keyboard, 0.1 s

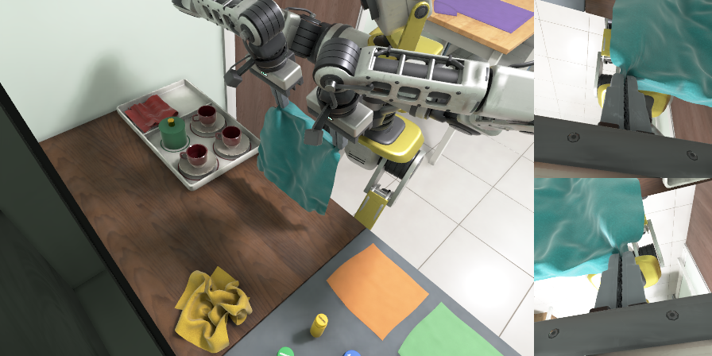R 58 479 631, 25 94 23, -68 0 74, 2. L 170 478 508, 25 94 23, -68 0 74, 2. Base. Camera 750, 4 76 65, 100 -5 0

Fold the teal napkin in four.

R> z2 L> z2
